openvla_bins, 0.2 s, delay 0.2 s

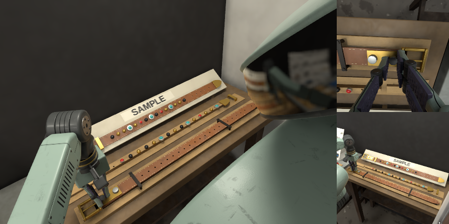R -184 226 618, 8 79 60, -77 44 -47, 15. Base. Camera 576, -8 -79 -60

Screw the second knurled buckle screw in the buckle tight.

128 128 128 127 120 122 64 128 128 128
